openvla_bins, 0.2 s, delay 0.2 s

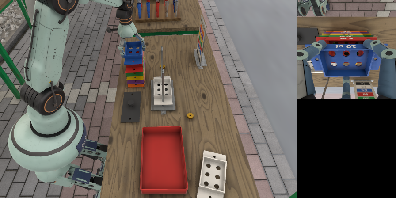R -97 -259 1125, 6 68 73, 51 -65 56, 107, tips 0 -60 147, 49 23 147, -61 35 146. Base. Camera 823, -5 -68 -73

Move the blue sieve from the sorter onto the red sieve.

128 135 136 128 128 128 166 128 128 128 128 128 128 128 128 128 128 128 128
